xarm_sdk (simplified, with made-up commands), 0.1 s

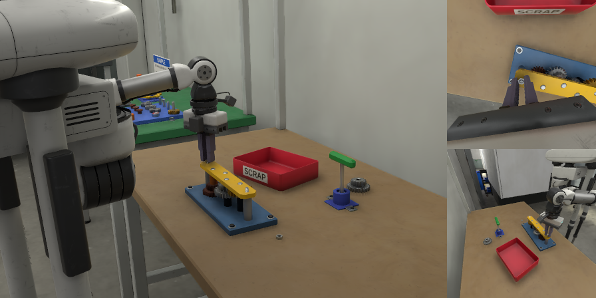R 640 235 920, 0 0 -100, 23 -97 0, 12. Base. Camera -105 -815 1340, 58 76 -30, 79 -62 -5
arm.set_servo_cartesian([639.6, 234.6, 920.3, 180.0, -0.3, 13.2])
arm.set_gripper_position(94)
base.move(0.0, 0.0, 0.0)

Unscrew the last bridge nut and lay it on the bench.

arm.set_servo_cartesian([639.6, 234.7, 920.2, 180.0, -0.3, 39.7])
arm.set_gripper_position(70)
base.move(0.0, -0.1, 0.0)
